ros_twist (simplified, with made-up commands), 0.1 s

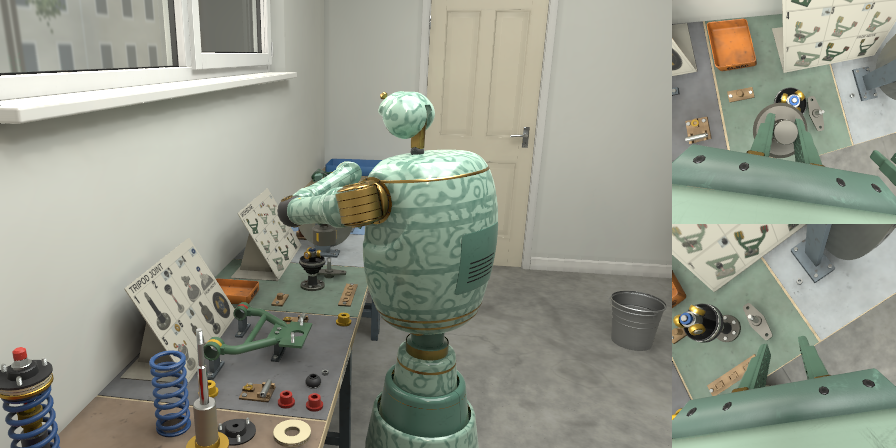R 525 -295 212, 47 11 -87, 23 -97 0, 40. L 507 -61 280, 51 8 -86, 17 -98 1, 26. Base. Camera -859 1260 838, 67 -68 -29, -71 -70 0

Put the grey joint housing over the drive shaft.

right_twist: {linear: {x: 0.000, y: 0.000, z: 0.000}, angular: {x: 0.00, y: 0.00, z: 0.00}}
right_gripper: {position: 0.040}
left_twist: {linear: {x: 0.020, y: -0.044, z: -0.056}, angular: {x: 0.03, y: -0.04, z: -0.29}}
left_gripper: {position: 0.013}
cmd_vel: {linear: {x: 0.000, y: 0.000}, angular: {z: 0.00}}
